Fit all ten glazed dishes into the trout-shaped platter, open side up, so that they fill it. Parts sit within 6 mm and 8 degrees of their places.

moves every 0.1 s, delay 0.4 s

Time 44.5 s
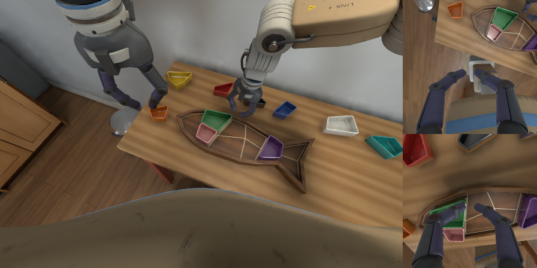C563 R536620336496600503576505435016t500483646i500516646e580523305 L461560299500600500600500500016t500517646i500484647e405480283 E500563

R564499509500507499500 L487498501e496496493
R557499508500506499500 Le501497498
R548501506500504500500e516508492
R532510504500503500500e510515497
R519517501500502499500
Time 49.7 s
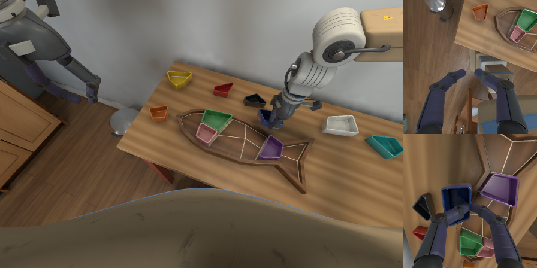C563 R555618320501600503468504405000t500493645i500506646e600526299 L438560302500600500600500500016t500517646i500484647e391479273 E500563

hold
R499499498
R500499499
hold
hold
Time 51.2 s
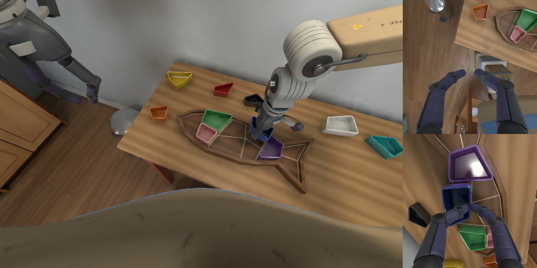C563 R544619312502600503437503422000t500493645i500506646e589525303 L438560302500600500600500500016t500517646i500484647e391479273 E500563

R500516499
R500516499
R501514498
R501510499
R500506499
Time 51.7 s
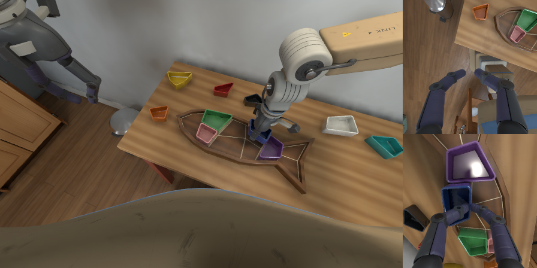C563 R544623313502600502437502422000t500493645i500506646e588528304 L438560302500600500600500500016t500517646i500484647e391479273 E500563

R500504499t500522487i500469480
Rt500508497i500488495
R500499499t500499500i500501500
R500498499t500497500i500503500
R500498499t500496500i500504500
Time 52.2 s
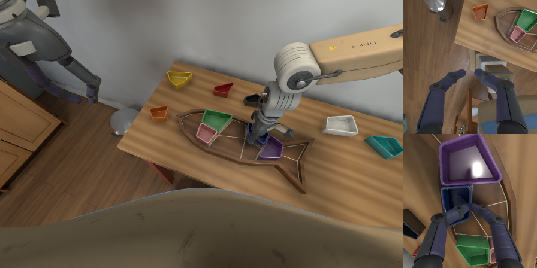C563 R544630313502600502437502422000t500492645i500506646e587533304 L438560302500600500600500500016t500517646i500484647e391479273 E500563

hold
Rt500498500
Ri500503500
Rt500499500i500503500
R500497499t500497500i500505500
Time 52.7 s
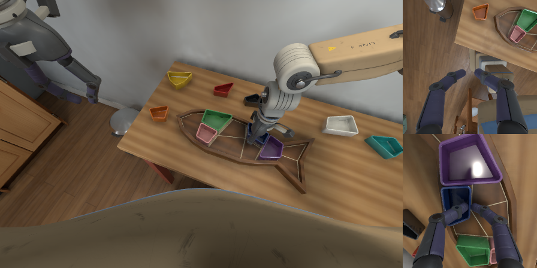C563 R544630313502600502437503422005t500488645i500510646e587533304 L438560302500600500600500500016t500517646i500484647e391479273 E500563

R501491499
R501483498
R501477498t500499500
R504476498
R516483498500501499500
R532493497500503499500
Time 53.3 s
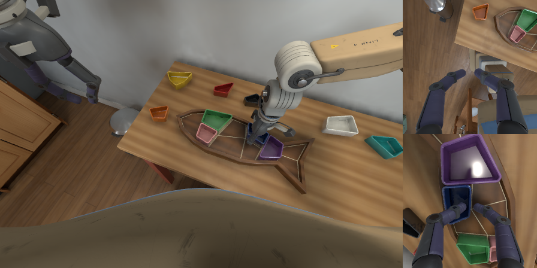C563 R544627312502600502437503422015t500484646i500516646e588531304 L438560302500600500600500500016t500517646i500484647e391479273 E500563

R549498496500505500500e541494481
R561499495500506500500e549495473
R568499494500506499500
R568499494500506499500
R570499495501507499500
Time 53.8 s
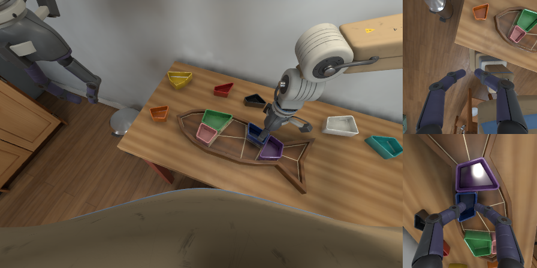C563 R553620312503600502435503424015t500484646i500516646e595526301 L438560302500600500600500500016t500517646i500484647e391479273 E500563

R569498495501507499500
R568499494500506499500
R567498494500506499500
R569499494500507499500
R569498494501507499500
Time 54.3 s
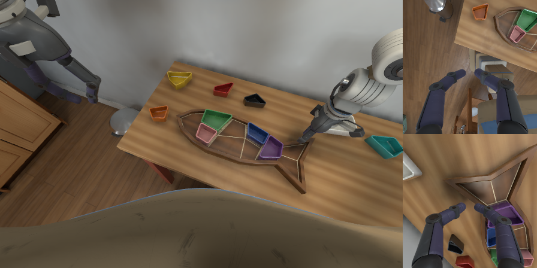C563 R587620310503600502427504432015t500484646i500516646e620525283 L438560302500600500600500500016t500517646i500484647e391479273 E500563

R568498494501506498500e510502474
R567498495501506498500e506500483
R567498495501507498500
R565498496501507498500
R559499496500506498500
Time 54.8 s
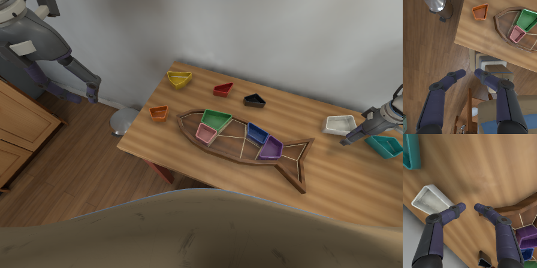C563 R622620307503600502420504441015t500484646i500516646e634528261 L437560302500600500600500500016t500517646i500484647e390479273 E500563

R549501497500504498500
R535508498501503499500
R521515499501502499500
R509515500
R502509500
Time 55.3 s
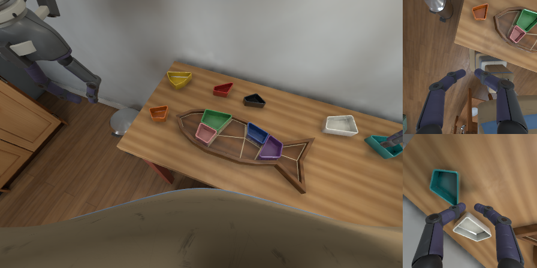C563 R655621305504600502413505450015t500484646i500516646e635529256 L437560302500600500600500500016t500517646i500484647e390479273 E500563

R499503500
R498500499
hold
hold
hold
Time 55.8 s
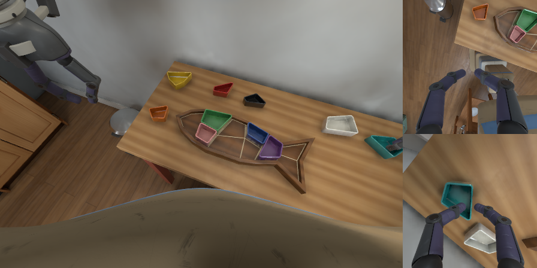C563 R664627304505600503412506452015t500484646i500516646e633532261 L437560302500600500600500500016t500517646i500484647e390479273 E500563

hold
hold
R498497499
R497497499
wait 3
R499503499500501500500
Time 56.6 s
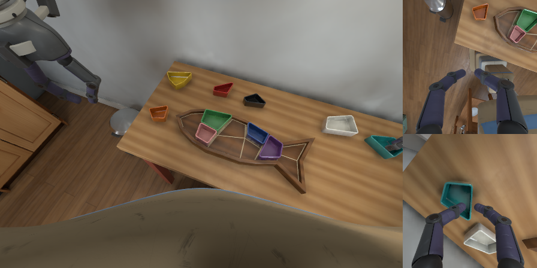C563 R663627305505600503412506452015t500484646i500516646e634532261 L437560302500600500600500500016t500517646i500484647e390479273 E500563

R498509498
R498514498500501499500
R498515499500501499500t500504500i500496500
R499512499
R499508499
Rt500504500i500496500
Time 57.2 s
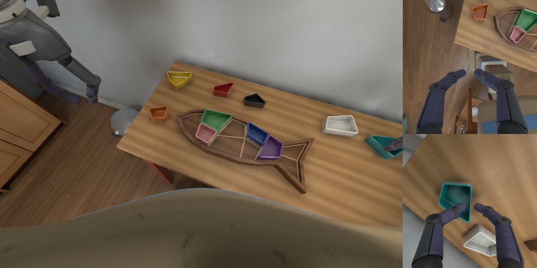C563 R663630304505600503412506453015t500484646i500516646e633533262 L437560302500600500600500500016t500517646i500484647e390479273 E500563

Rt500504500i500496500
R498498498t500504500i500496500
Rt500504500i500496500
Rt500499500i500496500
Rt500505498i500492497
